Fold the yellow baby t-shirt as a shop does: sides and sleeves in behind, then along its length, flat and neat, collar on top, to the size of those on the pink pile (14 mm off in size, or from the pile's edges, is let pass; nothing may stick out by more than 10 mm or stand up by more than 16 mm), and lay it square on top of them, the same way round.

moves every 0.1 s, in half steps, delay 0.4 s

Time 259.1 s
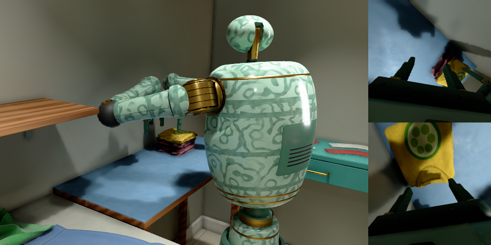C513 R487604651500600500585500447089e559552648 L463598618495594535514466593070e440561534

R522482495500528500500
R522482495500526500500
R523480498498526499505
R521480497498526499500
R521482497500528500500
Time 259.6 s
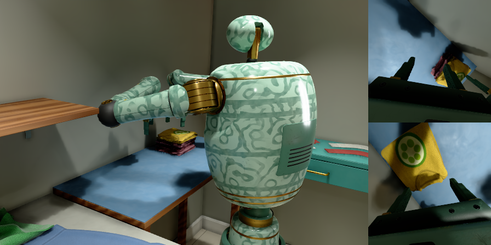C513 R492599651500600501568501427095e564548653 L463598619495594535514466593070e440561534

R524488496500528503500
R525492498499530504503
R527492496499530504500
R525494495499530504500
R525494498499530504500
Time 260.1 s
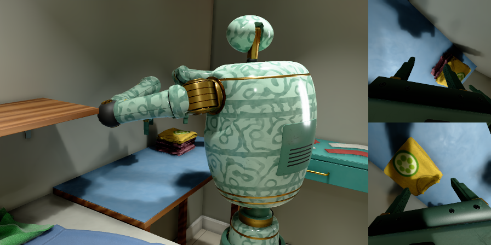C513 R497595650500600501549501413100e570543657 L463598619495594535514466593070e440561534

R525492498499530504500
R525492498500530503500
R527494496500530503504
R527494496501530506500
R525494498501532506505
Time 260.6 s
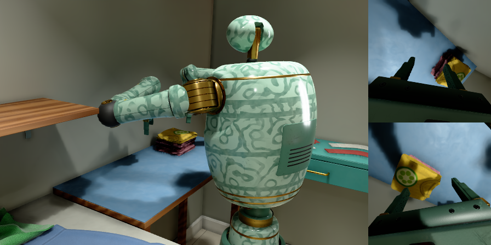C513 R505593650495600501519502402103e578540661 L463598618495594535514466593070e440561534

R525494498499532504500
R524492496499530504500
R525492498499530504500
R527494496500530503500
R527494496502530504500
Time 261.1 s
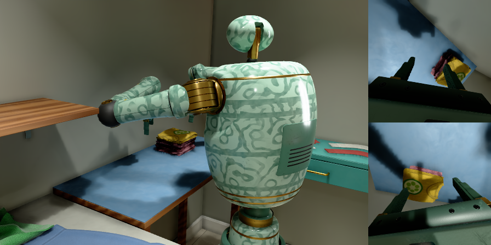C513 R512592649491600504489503401108e586537664 L463598619495594535514466593070e440561534

R524494496501528506500
R514496499499516502500
R506498499
R500500500500500500500
hold
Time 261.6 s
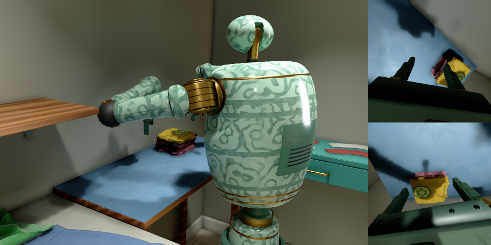C513 R518590648489599507463502407108e594533666 L463598619495594535514466593070e440561534

R501498498
hold
hold
hold
hold
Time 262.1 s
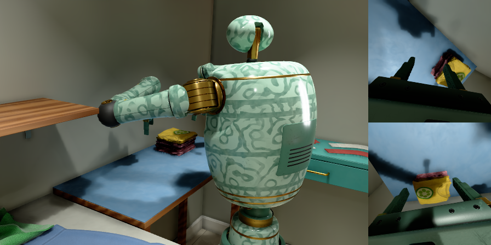C513 R520590649488599507456501410108e596532666 L463598618495594535514466593070e440561534

hold
hold
hold
hold
hold
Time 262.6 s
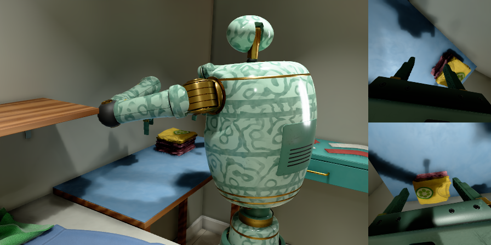C513 R520589648488599507456501410108e596532666 L463598619495594535514466593070e440561534

hold
hold
hold
hold
hold
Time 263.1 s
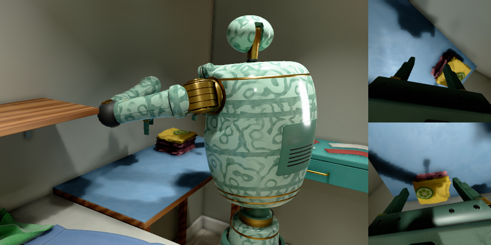C513 R520589648488599507456501410108e596532666 L463598619495594535514466593070e440561534

done
